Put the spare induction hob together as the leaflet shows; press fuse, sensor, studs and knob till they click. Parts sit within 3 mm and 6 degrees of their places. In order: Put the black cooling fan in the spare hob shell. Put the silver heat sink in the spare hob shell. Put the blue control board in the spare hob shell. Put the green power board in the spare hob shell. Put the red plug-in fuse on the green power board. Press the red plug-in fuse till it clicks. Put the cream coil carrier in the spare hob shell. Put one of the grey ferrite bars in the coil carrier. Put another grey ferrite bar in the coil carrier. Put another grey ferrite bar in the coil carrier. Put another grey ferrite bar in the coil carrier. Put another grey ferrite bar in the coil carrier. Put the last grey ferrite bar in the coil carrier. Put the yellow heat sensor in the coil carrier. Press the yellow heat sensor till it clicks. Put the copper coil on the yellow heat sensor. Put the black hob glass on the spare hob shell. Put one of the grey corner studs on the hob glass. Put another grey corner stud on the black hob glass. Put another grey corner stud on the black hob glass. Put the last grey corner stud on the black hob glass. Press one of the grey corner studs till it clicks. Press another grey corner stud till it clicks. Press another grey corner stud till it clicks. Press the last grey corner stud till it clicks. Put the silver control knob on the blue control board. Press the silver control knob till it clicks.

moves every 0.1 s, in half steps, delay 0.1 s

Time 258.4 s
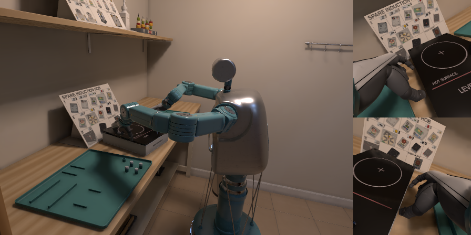C519 R469614547482594471417502556039t515505624i525584625m505534576e524569616 L440613491515594531591500458042t517496623i524412624m506465576e508566416

R500508500 L501508502
R499504496 L503504503
R498502494 L504502505500498500500
R498500492t501500500 L504500507
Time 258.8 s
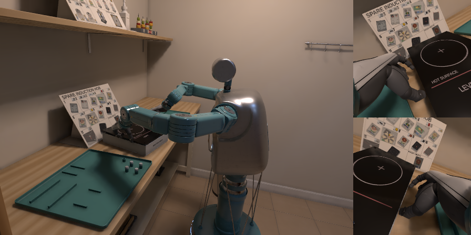C519 R469616547482594471417502556039t515505624i525584625m505534576e524570616 L440615491515594531591499458042t517496623i524412624m506465576e508566416

R496500493500502500500t505499500 L502500508t501499500i501501500
Rt505498500 L502500506t504499500i502501500
R498500494 Lt503498500
R500500494 L503500503
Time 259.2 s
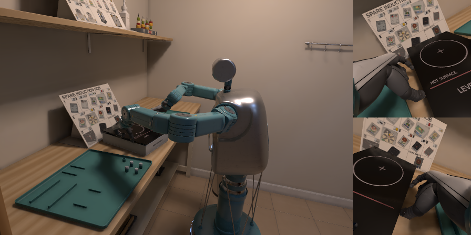C519 R469616546482594472418502557040t513504624i524584625m505534576e523570615 L441615492515594531591499459042t516495623i523412624m506465576e508566417

R503502495 L506498505
R503504495t505498500 L506498506
R503504495 Li503501500
Rt505498500
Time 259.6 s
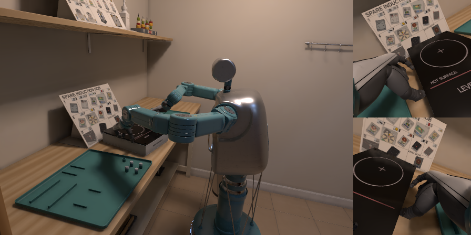C519 R469616546482594472418502557040t514504624i523584625m505534576e523570615 L441615492515594531591499459041t516494623i524412624m506465576e508566416

R501500496 L504498505
R502500499 L503498503
R503500501 L500498500
R503500503 L499498498
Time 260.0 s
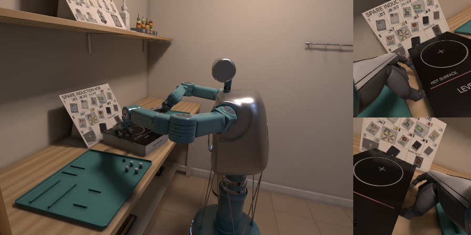C519 R470616547482594471418502557040t515504624i524584625m505534576e523570615 L441615492515594531591499459041t517494623i525412624m506465576e508566416

R504498505t505497500 L499498496t507500500
R504492505t505497500 L499494496t507500500
R501486504t505497500 L499488496t507500500
R501476502t505498500 L499476498t506500500
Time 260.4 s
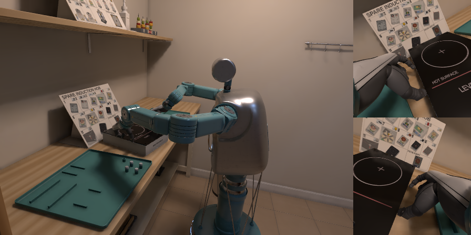C519 R470615548482594471418501557043t519501624i524584625m505534576e524570616 L441614491515594531591499459040t524494623i527413624m506465576e509566416

R500468500e503478501 L499468498t499500500
R500466500t498500500e502476499 L500466500t497500500
R500470500t495500500e502482499 L500470500t496500500
R500482500e502488499 L498480501
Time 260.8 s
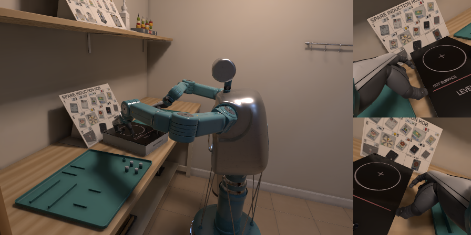C519 R471608548482594471418502557044t520500624i524584625m505534576e524566616 L441607491515594531591499459040t523494623i527413624m506465576e509565416

R500492500t497500500
hold
hold
hold
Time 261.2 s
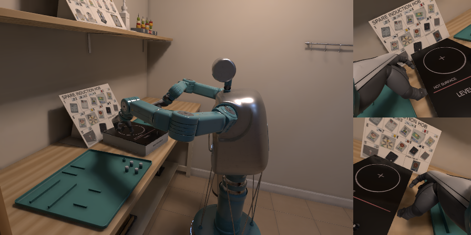C519 R470607548482594471418502557044t518501624i524584625m505534576e524565616 L441606491515594531591499459040t522494623i527413624m506465576e509564416

hold
Li500499500
Lt498504501i499495501m500497512
Lt496511501i498491502m499483533
Lt495515500i497485501m500457545
Lt495514499i498487499m501436537
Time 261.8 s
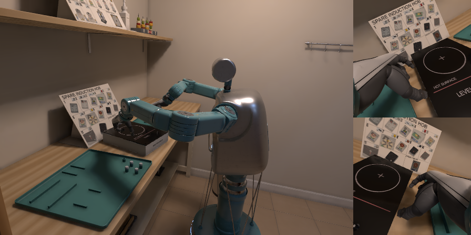C519 R471607548482594471418502557044t518501624i524584625m505534576e524565616 L441606491515594531591499459055t519501624i526405626m505458599e509564416

Lm501450517
Lm501467502
Li500497499m501486499
hold
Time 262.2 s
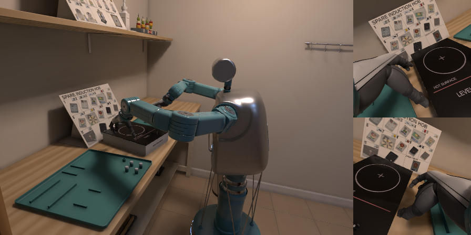C519 R471607548482594471418502557044t518501624i524584625m505534576e524565616 L441606491515594531591499459096t515512623i524397625m506397625e509564416

L503500495498500501500t500493501i500502500m500506500
L512506477493502504500t500487502i500509501m500512500
L523514453487504506500t500485501i500511500
L536522426480508510500t500487500i500506499m500511500
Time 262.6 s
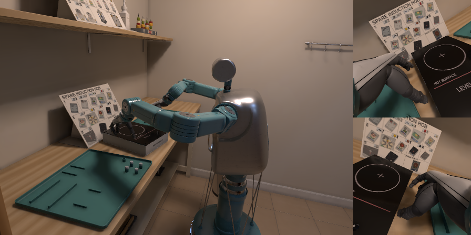C519 R470607548482594471418502557044t518501624i524584625m505534576e524565616 L442607488513595528591500458085t515503625i524404627m506404625e510565415

L544528407474510512500t500490500m500512500
L548532399473512513500t500489500i500505499m500512500
L548534406475510514500t500487500i500510500m500512500
L538532426480508510500t500489500i500511500m500512500
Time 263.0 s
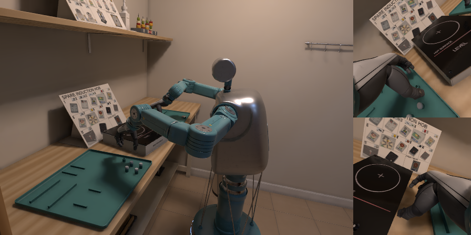C519 R471607548482594471418502557044t518501624i524584625m505534576e524565616 L453615465504600507587501451057t515487625i524413626m506419625e528575404

L526526448485506507500t500491500i500511500m500512500
L514520471t500491500i500511500m500505500
L506514486496502501500t500498500i500512500m500505500
L503508495t500497500i500506500
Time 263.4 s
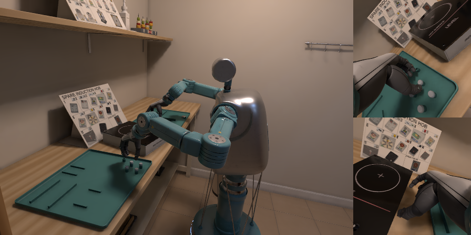C519 R471607548482594471418502557044t518501624i524584625m505534576e524565616 L456619457500600501586500448036t515478625i524425626m506429626e534578401

L500504500t500500499i500501500m500501500
Lt500494499i500502499m500503499
Lt500498500i500503500m500501500
L500500500t500496499i500504499m500503499
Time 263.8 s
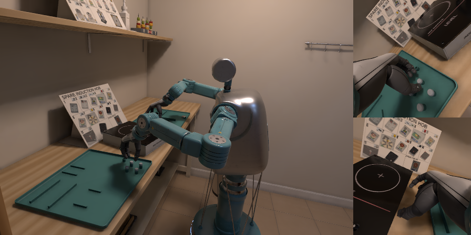C519 R471607548482594471418502557044t518501624i524584625m505534576e524565616 L456620457500600500585500448028t515474624i524430625m506432625e534579401

Lt501492498i500506499m500505499
Lt500501500i501500500m500499500
Li500499501
L500502500m500497501
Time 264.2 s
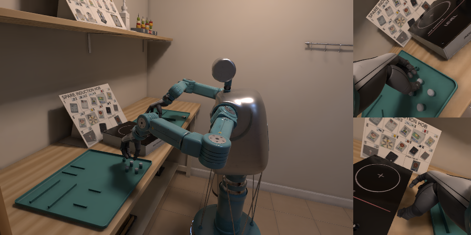C519 R471607548482594471418502557044t518501624i524584625m505534576e524565616 L456620457500600500585500448025t515473624i524433625m506433625e534579401

L500510500i500499500
L503518501
L503522501
L500522500
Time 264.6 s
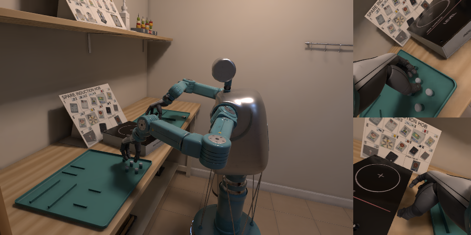C519 R471607548482594471418502557044t518501624i524584625m505534576e524565616 L457623457500600500585500448028t515475624i524432625m506432625e535579401

L500516500
L500508500
hold
hold
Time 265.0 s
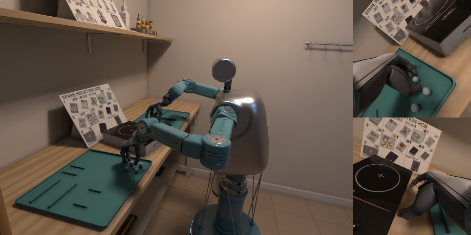C519 R471607548482594471418502557044t518501624i524584625m505534576e524565616 L457625457500600500585500448028t515475624i524432625m506432625e535579401

Lt500497500i500503500m500504500
L500500500t500495500i500505500m500505500
Lm500505500
Lt500496500i500505500m500505500
Lt500497500i500505500m500505500
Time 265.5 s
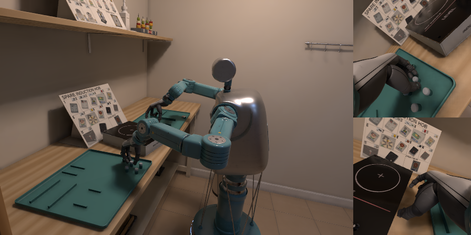C519 R471607548482594471418502557044t518501624i524584625m505534576e524565616 L457625457500600500585500448018t515470624i524437625m506437625e535579401

Lt500497500i500505500m500505500
Lt500497500i500505500m500505500
Lt500496500i500505500m500506500
Lt500499500i500505500m500500499
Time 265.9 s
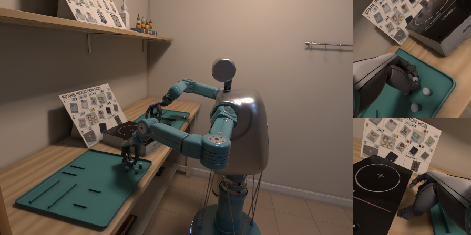C519 R471607548482594471418502557044t518501624i524584625m505534576e524565616 L457625457500600500585500448011t516468624i524442626m506442626e535579401

Li499501500m500502499
L500502500t500493498i499503499m500505498
Lt501487496i498505497m500508497
Lt501489497i499505498m499507497
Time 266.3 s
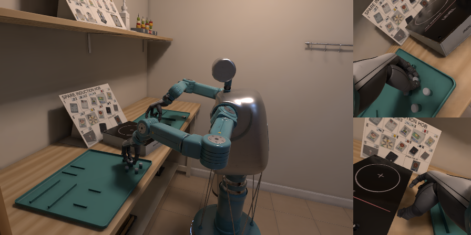C519 R471607548482594471418502557044t518501624i524584625m505534576e524565616 L456625457500600500585500448009t515467624i524443626m507443626e535579401

Lt501489497i499505498m499507497
hold
hold
L498478501
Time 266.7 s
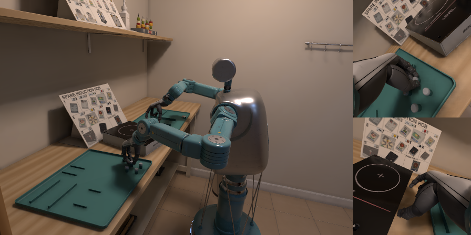C519 R471607548482594471418502557044t518501624i524584625m505534576e524565616 L456625457500600500585500448008t516466624i524444625m506443626e535579401

L493454504
L474432518
L451422532
L427438548
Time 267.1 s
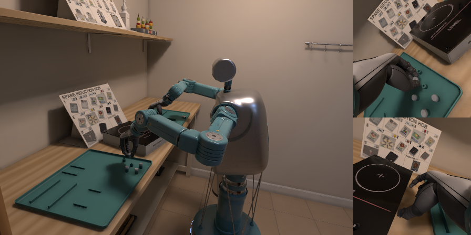C519 R471607548482594471418502557044t518501624i524584625m505534576e524565616 L453614459500600500585500448008t516466624i524444625m506443626e531577402

Re500498500 L412464561e410440553
L405486571t500488496i499506498
L407492577t500487496m500507497
L416500587t500485495i498507497m500508496
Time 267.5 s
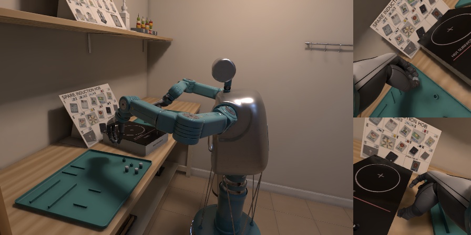C519 R471607548482594471418502557044t518501624i524584625m505534576e524565616 L432607475501600500585499448008t516466624i524444625m506443626e508563417

L423500595t501485495
L436502604e434476592
L445502607i499507498e442478597
L454502608
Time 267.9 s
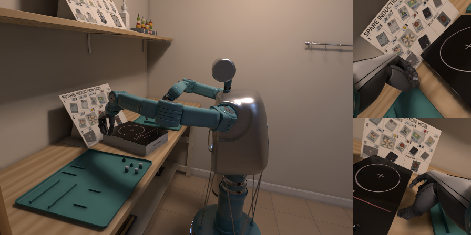C519 R471607548482594471418502557044t518501624i524584625m505534576e524564616 L417607497501600500585499448007t515466624i524444625m507443626e493558438

L461504604
L471506582
L479506555
L489506531t500487496i498505498m499508497
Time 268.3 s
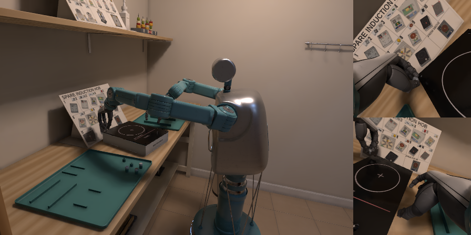C519 R471607548482594471418502557044t518501624i524584625m505534576e524565616 L411608515501600500585499448007t515466624i524445625m507443626e486558455

L495506516t500489497i498504499m499506498
L495506506
L499504503
Li499505498m500507497
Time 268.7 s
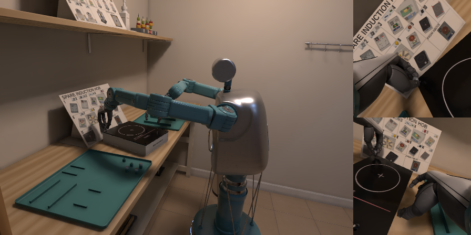C519 R471607548482594471418502557044t518501624i524584625m505534576e524565616 L410609517500600500585500448008t515466624i524444626m506443626e485559457

L500500500
hold
hold
hold
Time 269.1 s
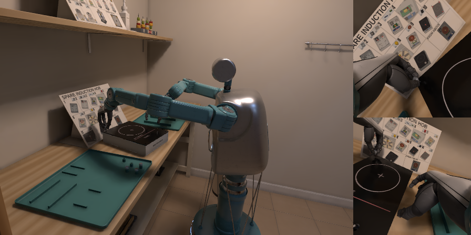C519 R471607548482594471418502557044t518501624i524584625m505534576e525565616 L410609517500600500585500448008t515466624i524444625m506443626e485559457

L500504500
L499506498
L499510498
L500512500
L500512500
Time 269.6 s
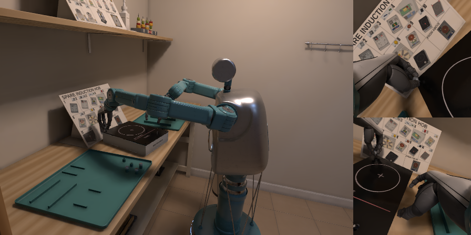C519 R471607548482594471418502557044t518501624i524584625m505534576e525565616 L410610517500600500585500448008t515466624i524444625m506443626e485560457

L500512500
L500510500
L500508500
hold
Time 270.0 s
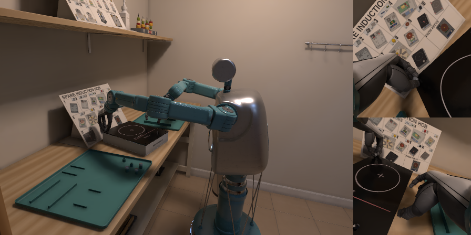C519 R471607548482594471418502557044t518501624i524584625m505534576e525565616 L410613517500600500585500448008t515466624i524444625m506443626e485561457

hold
hold
Lt500494498i500502499m500503498
Lt500499500i500501500m500501500
Lt500501500i500499500m500499500
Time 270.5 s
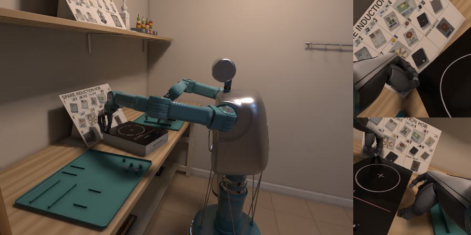C519 R471607548482594471418502557044t518501624i524584625m505534576e525565616 L410613517500600500585500448008t515467624i524444625m506443626e485561457

Lt500502500i500498500m500498500
Lt500502500i500497500m500497500
Lt500502500i500497500m500497500
Lt500505500i500493500m500491500
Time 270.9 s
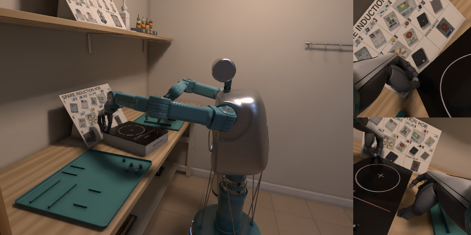C519 R471607548482594471418502557044t518501624i524584625m505534576e525565616 L410613517500600500585500448012t515469625i524442625m506441626e485561457

Lt500503500
Lt500501500m500493499
Lm500499500
Lm500502500
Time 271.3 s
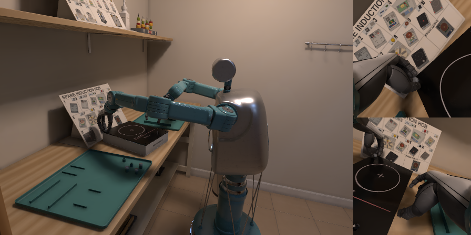C519 R471607548482594471418502557044t518501624i524584625m505534576e525565616 L410613517500600500585500448023t515472625i524435625m506432625e485561457

hold
hold
L507482487t500503500i500497500m500497500
L516464472
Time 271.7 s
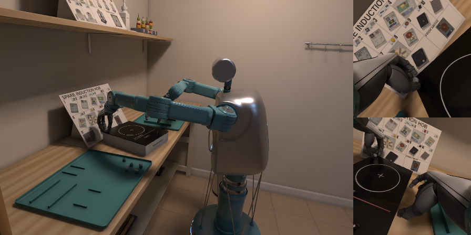C519 R471607548482594471418502557044t518501624i524584625m505534576e525565616 L410613517500600500585500448022t515472625i524435625m506435626e485561457

L536458441i500497500e531470430
L553466414
L563478399
L566488396
